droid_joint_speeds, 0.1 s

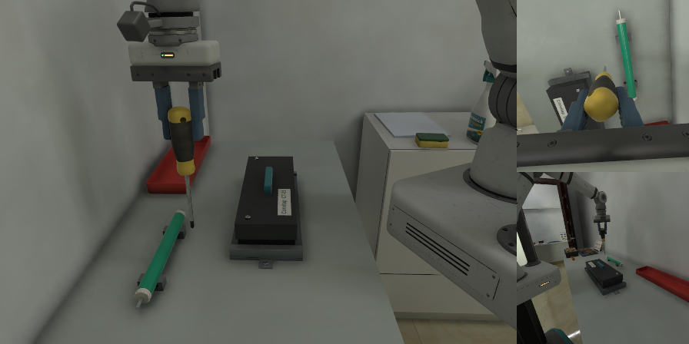R joints -76 29 86 2 65 109, 193 563 248, -3 1 -100, 56 83 -1, 33. Torso joints 549. Base. Camera -322 661 422, 84 -35 -43, -39 -92 -2

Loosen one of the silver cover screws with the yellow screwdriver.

[0.00, 0.00, -0.03, 0.00, 0.03, 0.00, 0.78, 0.001, 0.000, 0.000, 0.00]
